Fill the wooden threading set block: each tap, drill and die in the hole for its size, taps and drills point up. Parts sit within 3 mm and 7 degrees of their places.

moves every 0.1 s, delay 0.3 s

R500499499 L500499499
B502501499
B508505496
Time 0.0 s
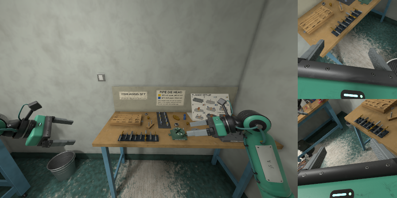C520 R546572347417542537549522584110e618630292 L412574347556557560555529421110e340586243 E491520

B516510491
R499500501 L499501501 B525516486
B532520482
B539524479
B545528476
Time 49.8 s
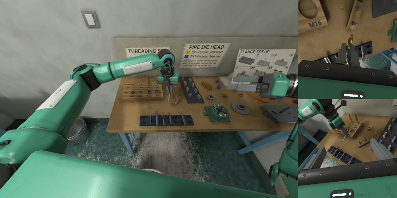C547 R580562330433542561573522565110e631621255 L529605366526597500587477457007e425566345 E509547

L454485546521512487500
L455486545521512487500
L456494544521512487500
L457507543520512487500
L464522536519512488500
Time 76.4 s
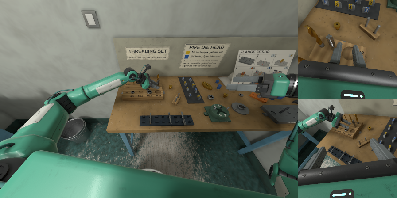C547 R580562330433542561573522565110e632621255 L516614387575562522514518403026e394593329 E509547

L522491465513520520500
L522492465514519519500
L522493466513519519500
L522493466513520520500
L522493466513520520500
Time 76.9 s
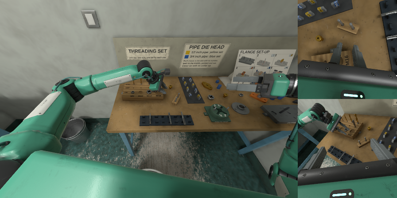C547 R580562330433542561573522565110e632621255 L527609369555582516468539413026e405580338 E509547

L521493465514519519500
L521493465514519519500
L521496466513519519500
L521501467513520519500
L519511470513520519500
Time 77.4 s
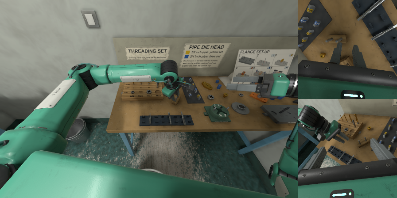C547 R580562330433542561573522565110e631621255 L539606351530592523427538443026e427565345 E509547

L516522475513519519500
L511529482513518518500
L506531489512517517500
L502529494509514513500
L500525496506509508500
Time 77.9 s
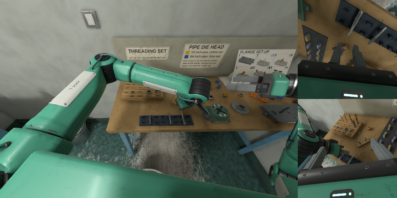C547 R580562330433542561573522565110e631621255 L549612337508592540403516481026e455554345 E509547

L499517498503504504500
L499507499
hold
hold
L498507499
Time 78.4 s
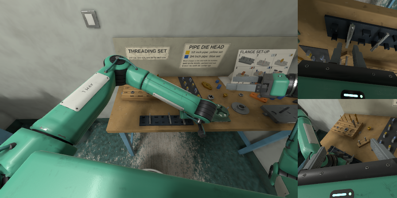C547 R580562330433542561573522565110e631621255 L550625335500586550400500500026e467555341 E509547

L498514499
L498517499
L499515499
L498509499
hold
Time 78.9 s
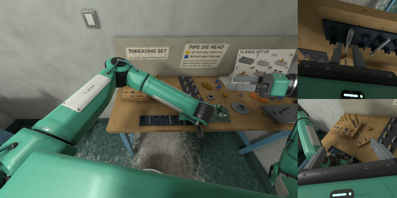C547 R580562330433542561573522565110e631621255 L550629335500587550400500500026e467557341 E509547

L499499500
hold
L499499499500500500474
hold
hold
hold
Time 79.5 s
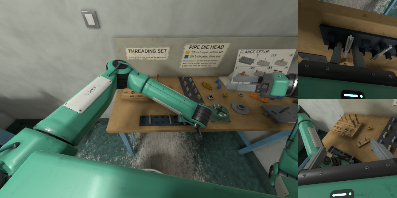C547 R580562330433542561573522565110e631621255 L550632335500587550400500500026e468559341 E509547

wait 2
L499497499500499499500
L498486500498497497500
L497473503496495494500
L492463508492489489500
L487460515489484484500
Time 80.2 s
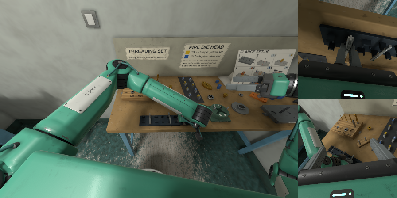C547 R580562330433542561573522565110e631621255 L550632335500587550400500499010e468559341 E509547

L481464523487481481500
L477472530487481481500
L473479534487481481500
L472484535487481481500
L471486536487481481500
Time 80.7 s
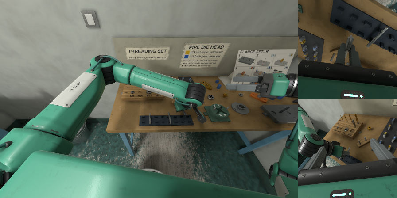C547 R580562330433542561573522565110e631621255 L545615341511592537405521476010e450556345 E509547

L471486537487481481500
L472486537487481480500
L472487537487481480500
L471487537487481481500
L471486537487481481500
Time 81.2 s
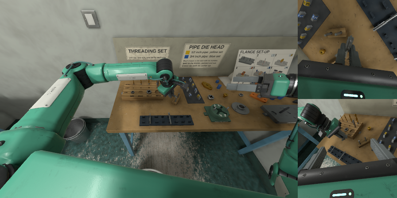C547 R580562330433542561573522565110e631621255 L531606360534592521432539438010e420564345 E509547

L471486537487481481500
L471486537487481481500
L471488537487481481500
L472494537487481480500
L475508533487481480500
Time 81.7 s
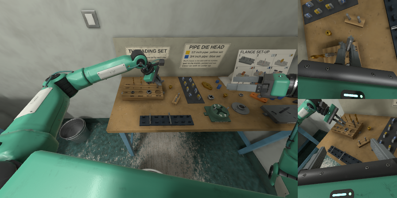C547 R580562330433542561573522565110e632621255 L517599380558580516473537411010e400573338 E509547

L478522528487481481500
L485532518488482482500
L492535509490484484500e491526485
L497531503493489489500e496520489
L500523500497494495500
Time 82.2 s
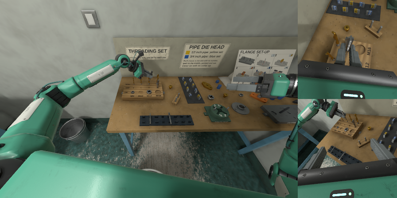C547 R580562330433542561573522565110e632621255 L503601399577560522516515403010e389585330 E509547

L500512499499498498500
hold
hold
hold
L501499499
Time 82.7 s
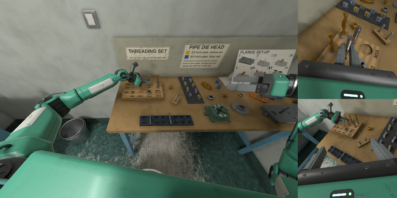C547 R580562330433542561573522565110e632621255 L501616402582549530535500406010e386594324 E509547

L501500499
L501501498
L500503498
L500504498
L500505499
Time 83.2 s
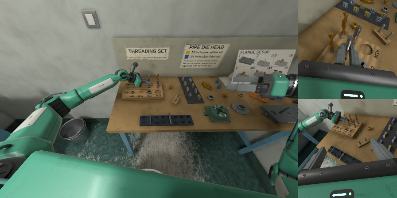C547 R580562330433542561573522565110e632621255 L501616402582549530534500406010e386594324 E509547

L500504499
L500504499
L500505499
L500504499
L500504499
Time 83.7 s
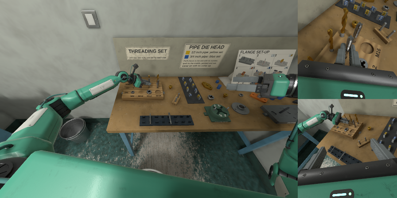C547 R580562330433542561573522565110e632621255 L502618401582549530534500406010e387596324 E509547

L500504499
L500504499
L499504499
L499505499
L500505499
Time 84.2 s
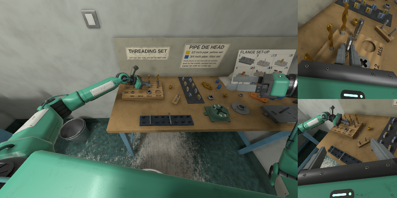C547 R580562330433542561573522565110e632621255 L502621402582549530534500406010e387597323 E509547

L500504499
L500504499
L499503499
hold
hold
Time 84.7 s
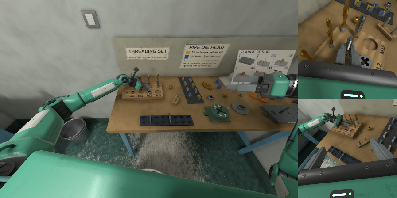C547 R580562330433542561573522565110e632621255 L502624401582549530534500406010e387598323 E509547

hold
L500499499500500500514
hold
hold
hold
L493494495500499501500
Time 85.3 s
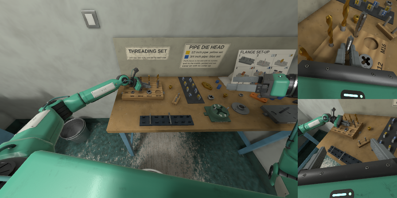C547 R580562330433542561573522565110e632621255 L502625402582549530534500406020e387599323 E509547

L483487489499499501500
L479479479494496504500
L485476466486491510500
L498477458480487514500
L512482456477485515500
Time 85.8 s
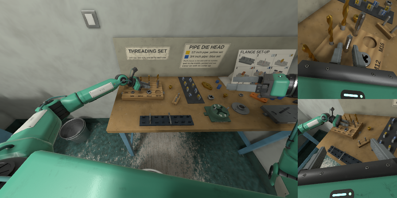C547 R580562330433542561573522565110e631621255 L498623400581550530535499406024e384597321 E509547

L522487456476485516500
L528489456477485516500
L530490456477485516500
L530490456476484516500
L529489456476484516500
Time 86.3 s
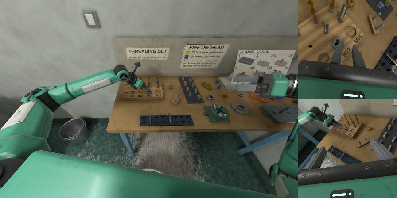C547 R580562330433542561573522565110e632621255 L499613380560576525558480421024e383582327 E509547

L529489456477485516500
L529490456477485516500
L529491456477485516500
L528499458476485516500
L525513461476484515500
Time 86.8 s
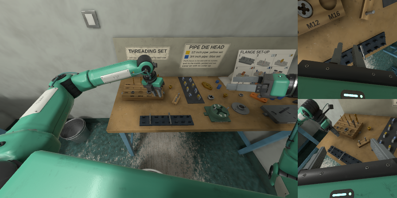C547 R580562330433542561573522565110e631621255 L515608357530595501584475452024e408574341 E509547

L520527468477485515500
L512535479479486514500
L506536488484488511500
L501531494490493507500
L499521497495497503500
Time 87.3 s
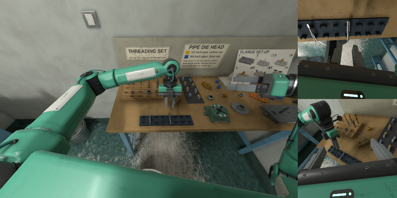C547 R580563330433542561573522565110e631621255 L528611336506594465599489487024e434575345 E509547

hold
L500501499
hold
hold
L498507500
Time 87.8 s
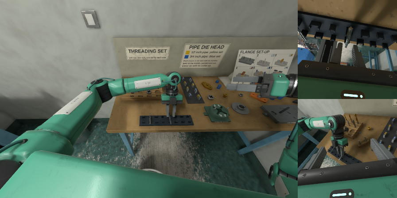C547 R580562330433542561573522565110e631621255 L530625333500586450600500500024e439584343 E509547

L498514499
L498517499
L499515499
L499509499
hold
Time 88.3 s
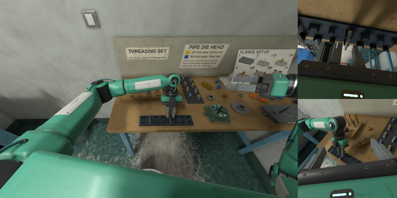C547 R580562330433542561573522565110e631621255 L530628333500586450600500500024e439585342 E509547

hold
hold
L499499499500500500476
hold
hold
hold
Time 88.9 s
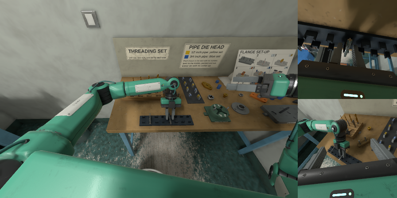C547 R580562330433542561573522565110e631621255 L530633333500587450600500500024e439587342 E509547

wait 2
L498492500502501499500
L497478502504503497500
L493465509509506493500
L486457518516511489500
L479459529521514486500
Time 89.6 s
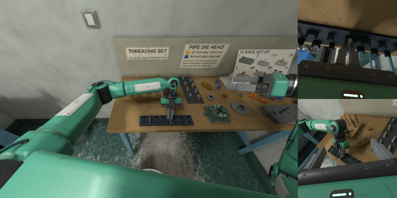C547 R580563330433542561573522565110e631621255 L530631333500587451600499499008e439587342 E509547

L473467537522515485500
L470476543522515485500
L468480546523515485500
L468483546523515484500
L468484546522515484500
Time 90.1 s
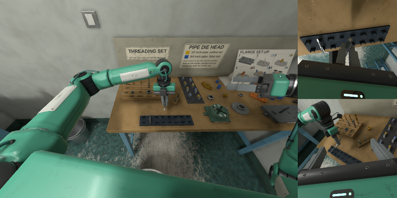C547 R580562330433542561573522565110e631621255 L521612347514597480594481473008e425574344 E509547

L468484546522515485500
L467484546523515485500
L467484546523515485500
L467485546523515484500
L469493546523515484500
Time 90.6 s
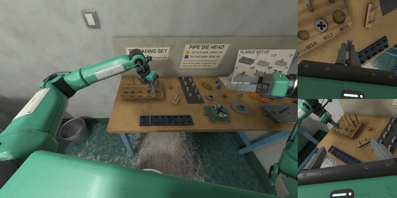C547 R580562330433542561573522565110e632621255 L505603372540591511575474439008e399573338 E509547

L470506543523515484500
L476522535522514485500
L484535523521513487500
L492537511516510490500
L496530504510506494500e500524489
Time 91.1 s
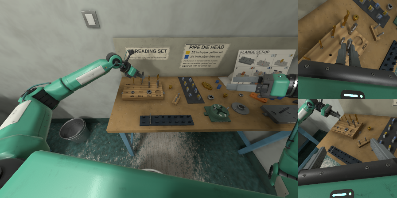C547 R580562330433542561573522565110e632621255 L489601397569566528548487413008e380581325 E509547

L499519500505503497500e501512495
L501508498
hold
hold
hold
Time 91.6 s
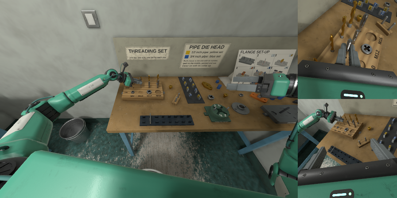C547 R580562330433542561573522565110e632621255 L485616401581550530535500406008e377595317 E509547

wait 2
L500500500
L500501500500500501500
L500502499
L500503499
L500504499
L500504499
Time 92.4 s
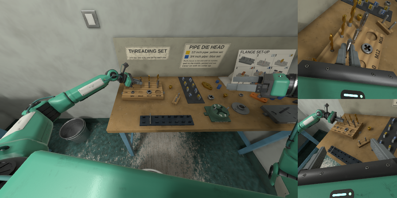C547 R580562330433542561573522565110e632621255 L486617402581551530535500406008e377595317 E509547

L500504499
L500504499
L500504499
L500504499
L499504499
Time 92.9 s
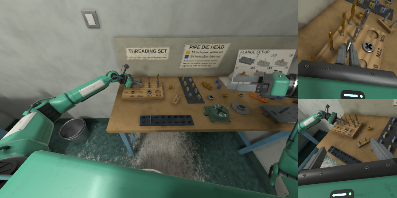C547 R580562330433542561573522565110e632621255 L486619402581551530535500406008e378596317 E509547

L499504499
L500504499
L500504499
L500504499
L499504499
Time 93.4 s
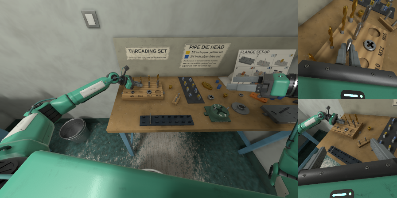C547 R580562330433542561573522565110e632621255 L486622402581551530535500406008e378597317 E509547

L499504499
L500504499
hold
hold
L499499499
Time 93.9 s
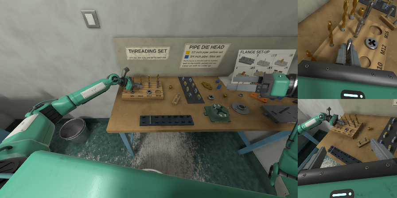C547 R580562330433542561573522565110e632621255 L486625402581551530535500406008e378598316 E509547

hold
L499499499500500500514
hold
hold
hold
L499497498
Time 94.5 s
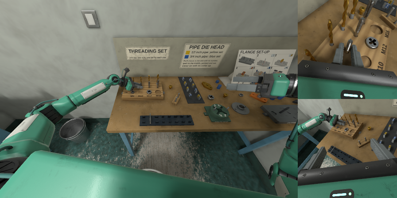C547 R580562330433542561573522565110e632621255 L486625402581551530535500406023e379599316 E509547

L491490492501501501500
L483482485503503503500
L484476477507509509500
L491475471511516516500
L499477469513519519500
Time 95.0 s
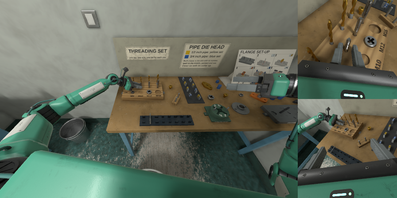C547 R580562330433542561573522565110e632621255 L483623399580552529534501406022e377598315 E509547

L505480469513520520500
L509482469513520520500
L510484469513520520500
L511486468513520519500
L512488467513519519500
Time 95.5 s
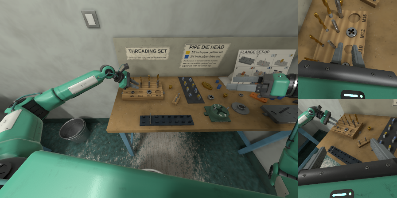C547 R580562330433542561573522565110e632621255 L481612385569569520500527404022e371587315 E509547

L513492467513519520500
L513495466513520520500
L513499466513520519500
L512502467513519519500
L512506467513519519500
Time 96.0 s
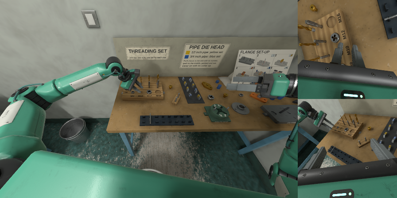C547 R580562330433542561573522565110e632621255 L487606368547586518455541421022e376578323 E509547

L512509467513520519500
L512512468513519520500
L512513470513519520500e535491520
L511515470513519519500e536490519
L510518472513519519500e540495517
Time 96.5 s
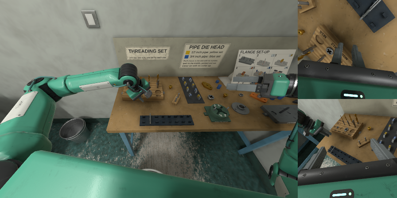C547 R580562330433542561573522565110e632621255 L493609351523593528418534454022e388573332 E509547

L508520476512518518500e540500514
L507520480510516515500e534499511
L504520486507511511500e524504507
L502518492504506506500
L500511496
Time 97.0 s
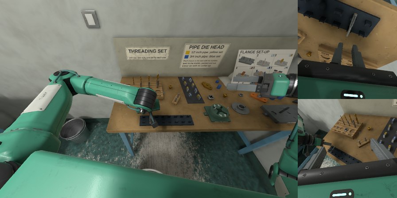C547 R580562330433542561573522565110e631620255 L499618337503589545401508491022e407570341 E509547

L499503498500501500500
hold
L500499499500500500500
hold
L499501499
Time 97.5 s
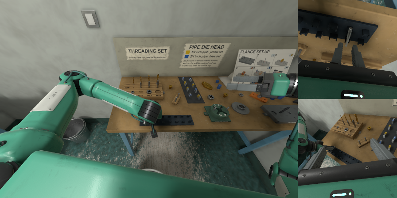C547 R580562330433542561573522565110e632620255 L500625335500587550400500500022e415571343 E509547

L499507499
L499514498
L500517498
L500516498
L499509498
